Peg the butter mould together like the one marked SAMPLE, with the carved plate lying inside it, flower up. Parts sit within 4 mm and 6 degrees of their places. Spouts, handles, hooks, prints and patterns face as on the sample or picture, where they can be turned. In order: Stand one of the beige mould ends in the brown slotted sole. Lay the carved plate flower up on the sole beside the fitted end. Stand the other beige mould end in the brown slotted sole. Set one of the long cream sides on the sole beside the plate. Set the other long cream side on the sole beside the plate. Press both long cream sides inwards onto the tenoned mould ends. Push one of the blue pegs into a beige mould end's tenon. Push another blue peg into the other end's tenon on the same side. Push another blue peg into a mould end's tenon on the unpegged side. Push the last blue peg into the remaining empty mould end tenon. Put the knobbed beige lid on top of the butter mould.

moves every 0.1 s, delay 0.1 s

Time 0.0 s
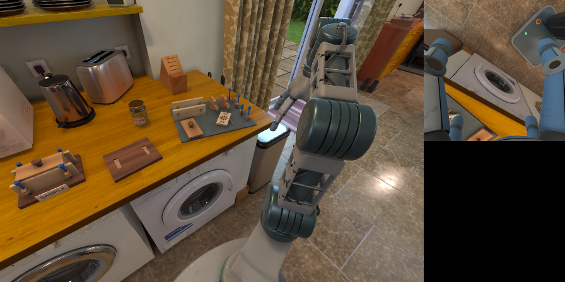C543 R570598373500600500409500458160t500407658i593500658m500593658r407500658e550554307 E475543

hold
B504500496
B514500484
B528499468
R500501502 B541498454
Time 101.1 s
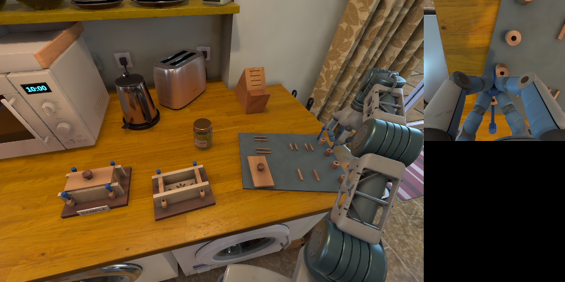C545 R629636381500600500415500553012t500485658i515500658m500516658r483500658e595577318 E521545

Rt500505497i492500496m500492496r507500496
R500500500t500514491i479500486m500479487r520500487
R500495500t500523486i468500476m500467477r532500477
R500488499t500524485i466500473m500465474r534500475
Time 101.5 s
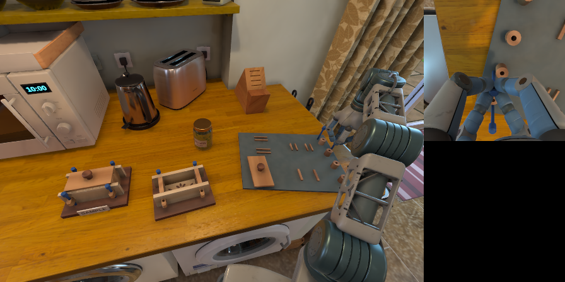C545 R629636381500600500415500553009t500486657i512500657m500514657r485500657e595577318 E521545

R499481499i466500475m500466475
R496476499i467500475
R486479495500498500500t500522486
R473485490500495500500
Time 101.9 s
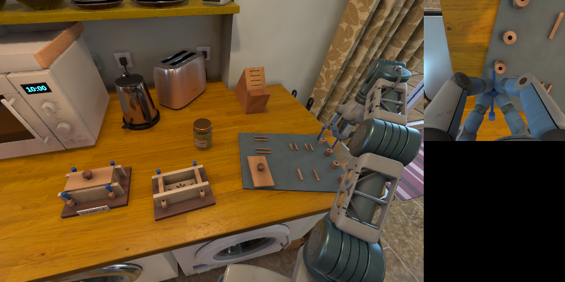C545 R627627380500600500415500553008t500487657i512500657m500514657r485500657e593576317 E521545

R460489485500492500500e471466476
R452491482500490500500e465466473
R448493481500489500500
R448494480500489500500
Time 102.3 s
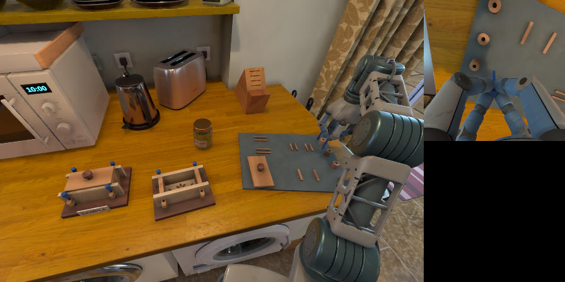C545 R611624374500600500409500542008t500487657i512500657m500514657r485500657e584565309 E521545

R448495479499489501500
R447495480499488501500
R447495481499488500500
R448496480499488500500
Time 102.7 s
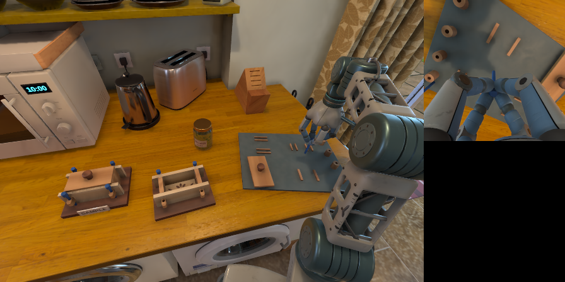C545 R586621365500600501403500525008t500487657i512500657m500514657r485500657e570556294 E521545

R448496480499487501500
R448496480499487501500
R448496480499487500500
R447496481499487500500
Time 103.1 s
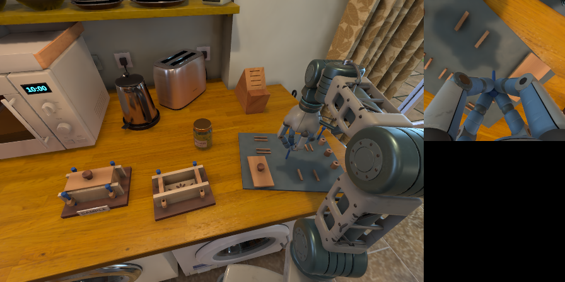C545 R567620358500600500400500509008t500487657i512500657m500514657r485500657e564554286 E521545

R448495481500487501500
R448495481500486501500
R448496480499486500500
R448496480499487500500
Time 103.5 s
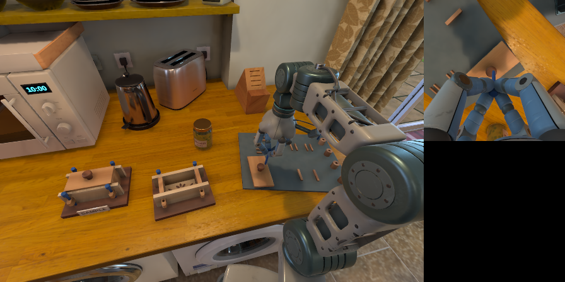C545 R545618350500600501401500489008t500487657i512500657m500514657r485500657e558553279 E521545

R448496481499487501500
R449495480500487501500
R448496481500487500500
R448496481500487500500
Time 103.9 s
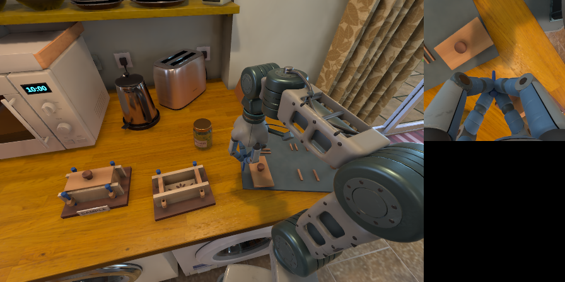C545 R520616340500600500405501468008t500487657i512500657m500514657r485500657e553553276 E521545

R448496481499487500500
R448496480499487501500
R448496480500488501500
R448496481500488501500
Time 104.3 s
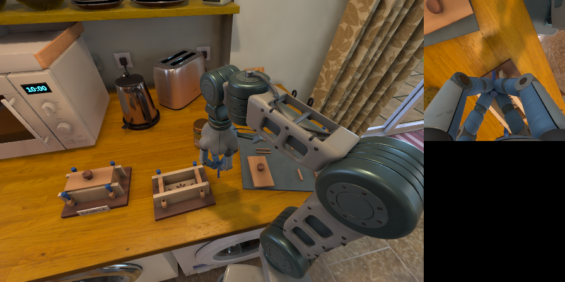C545 R501615333500600500412500453008t500487657i512500657m500514657r485500657e548553277 E521545

R448497481500488500500
R448498481500488500500
R448499480500489500500
R449500480500489501500
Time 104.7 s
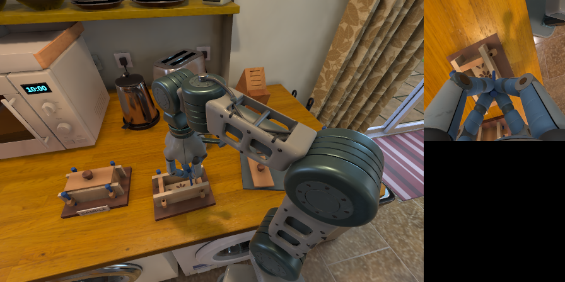C545 R479614325501600500421500438008t500487657i512500657m500514657r485500657e537553280 E521545

R454504483500491501500
R461507486500492501500
R474509490
R487510495500498501500
